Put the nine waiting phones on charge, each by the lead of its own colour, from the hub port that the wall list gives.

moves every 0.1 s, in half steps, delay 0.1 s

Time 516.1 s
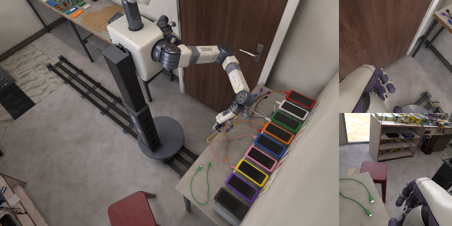C557 R547768390501593463400500498013t517528607i518566608m506544574r490541566l479539560e557720490 L486771562494574433424453455014t517474606i517433608m507457574r490460566l479461560e397763582

hold
R505504496
R522526482
R540550467
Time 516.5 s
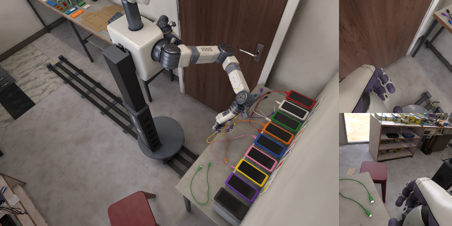C557 R548769389501593462400500498013t517528607i518566608m506544574r490541566l479539560e557720490 L486771562494574433424453455014t517474606i517433608m507457574r490460566l479461560e397763582

R550566457 L501500498
R551574455
R542582462500500500500
R529588473e495532449
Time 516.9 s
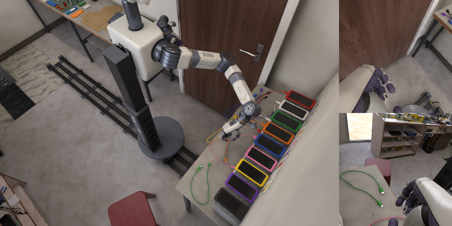C557 R558783381501593462400500498013t517528607i518566608m506544574r490541566l479539560e558726479 L486771562494574433424453455014t517474606i517433608m507457574r490460566l479461560e397763582

R515594486
R507600495
R501600498
R500598500
